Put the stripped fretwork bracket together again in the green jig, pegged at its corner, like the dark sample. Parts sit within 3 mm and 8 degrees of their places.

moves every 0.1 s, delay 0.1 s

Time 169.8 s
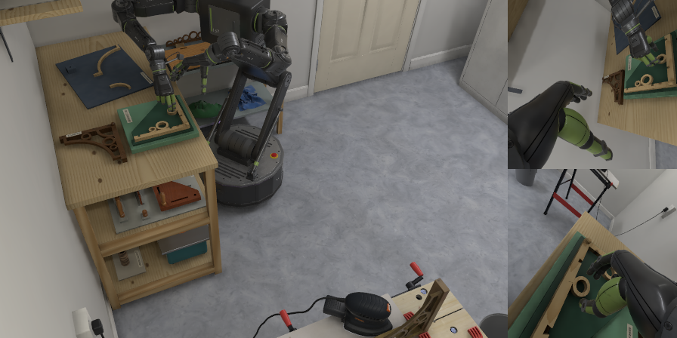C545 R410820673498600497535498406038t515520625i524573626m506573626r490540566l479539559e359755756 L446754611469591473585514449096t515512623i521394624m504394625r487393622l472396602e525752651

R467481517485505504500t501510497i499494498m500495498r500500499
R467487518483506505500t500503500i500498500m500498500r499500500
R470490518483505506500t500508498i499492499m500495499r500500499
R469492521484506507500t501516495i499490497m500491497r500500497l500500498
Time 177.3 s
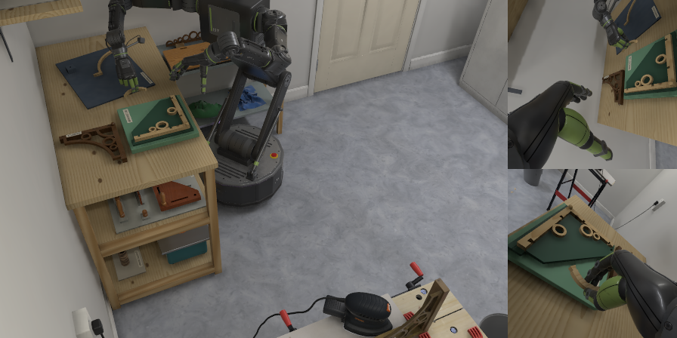C545 R373812688500600499544499410006t515537623i524557625m507559624r491540559l480538554e352755786 L445754611469591472585514449096t515512623i521394624m504394625r487393622l472396602e525752651

R539500462499483500500
R540501464499482500500e512505449
R542502466499482500500e516504449
R543504468498483500500
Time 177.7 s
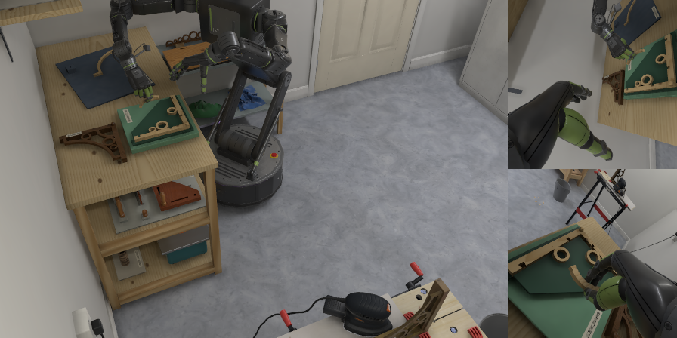C545 R389812671501600498566498425006t515537623i524557625m507559624r491540559l480538554e355757764 L445753611469591472585514449096t515512623i521394624m504394625r487393622l472396602e525751651

R545506470499482499500
R545510473499482499500
R543514477499484500500e528512458
R530519485499489500500
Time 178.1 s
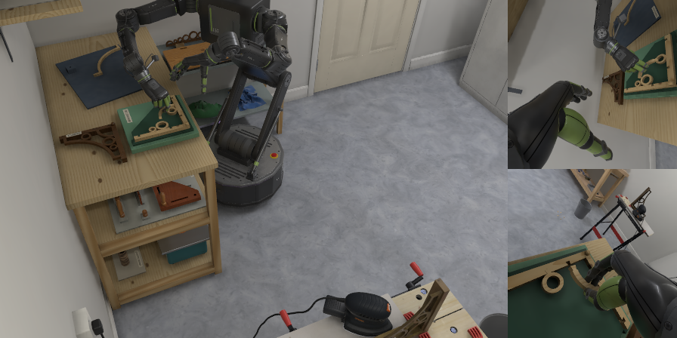C545 R409817658502600497583497445006t515537623i524557625m507559624r491540559l480538554e365761744 L446754611469591472585514450096t515512623i521394624m504394625r487393622l472396602e525752651

R516520492499494500500
R506513498
hold
hold
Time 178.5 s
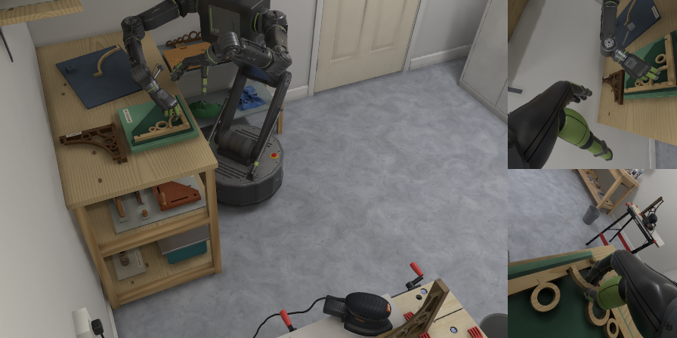C545 R415823654502600497587497452006t515537623i524557625m507559624r491540559l480538554e371766736 L446754611469591473585514450096t515512623i521394624m504394625r487393622l472396602e525752651

R500499502
hold
R499501502499499499500
R499502502499498498500
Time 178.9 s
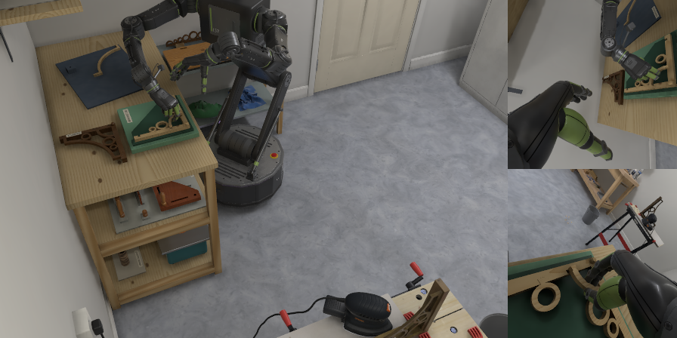C545 R415823654503600497587496452006t515537623i524557625m507559624r491540559l480538554e371766736 L446753611469591473585514450096t515512623i521394624m504394625r487393622l472396602e525752651

R499501502
hold
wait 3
R500499502
R499499503
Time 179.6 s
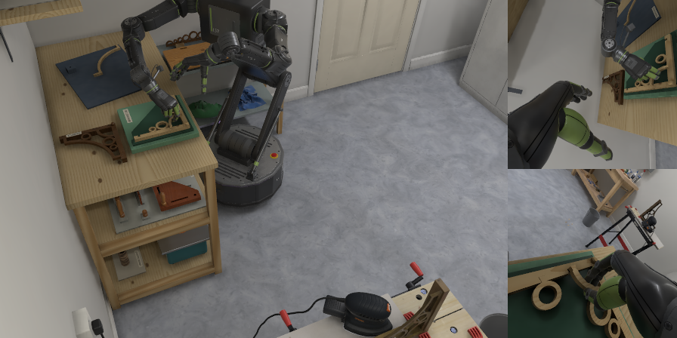C545 R415824655504600496588494453006t515537623i524557625m507559624r491540559l480538554e371767737 L446754611469591473585514449096t515512623i521394624m504394625r487393622l472396602e525752651

hold
R500499501500500499500
R500499501
hold
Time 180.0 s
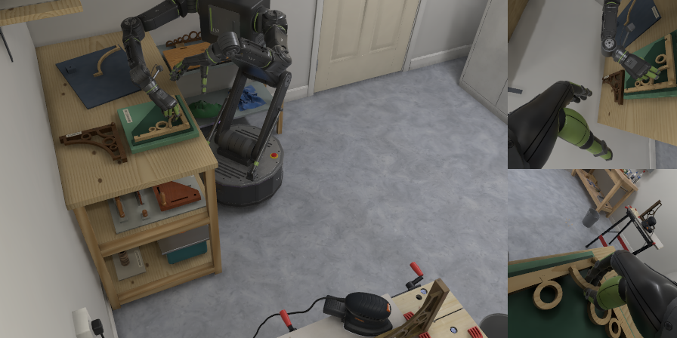C545 R415824655505600496588494453006t515537623i524557625m507559624r491540559l480538554e371768737 L446754611469591473585514449096t515512623i521394624m504394625r487393622l472396602e525752651

hold
R500499501
R500500501
R501501501
R501501501
R500501501
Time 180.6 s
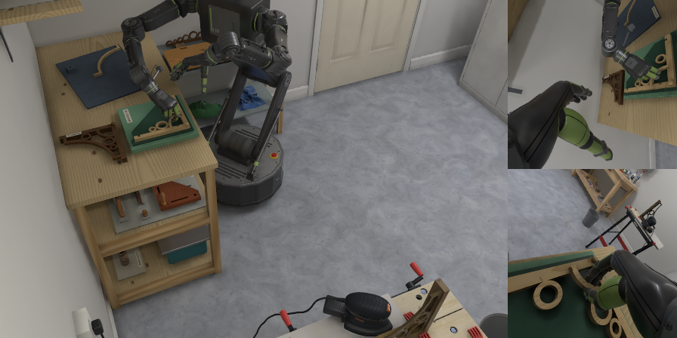C545 R415825655505600496588494453006t515537623i524557625m507559624r491540559l480538554e371768737 L446754611469591473585514449096t515512623i521394624m504394625r487393622l472396602e525752651

R500501501
hold
hold
R500499501502501501500
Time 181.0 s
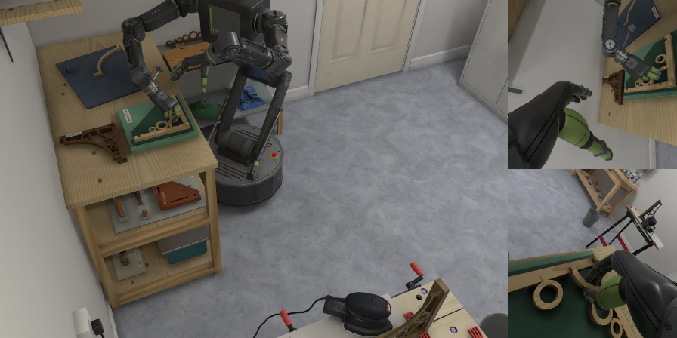C545 R415825655505600496588494453006t515537623i524557625m507559624r491540559l480538554e371768737 L446753611469591472585514449096t515512623i521394624m504394625r487393622l472396602e525752651

R499499501504501501500
hold
R500500501
hold
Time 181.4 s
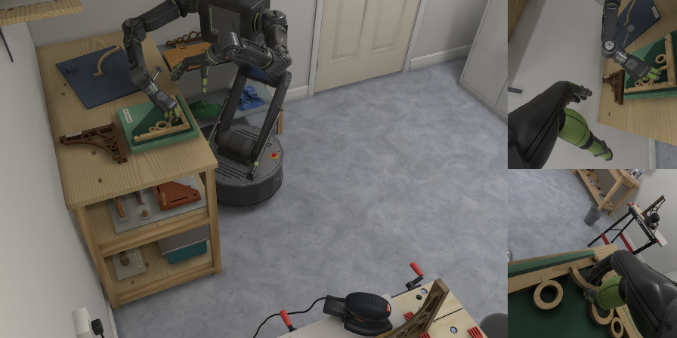C545 R415825655504600500588496452006t515537623i524557625m507559624r491540559l480538554e372768736 L446754611469591473585514450096t515512623i521394624m504394625r487393622l472396602e525752651

hold
R501499502
hold
hold
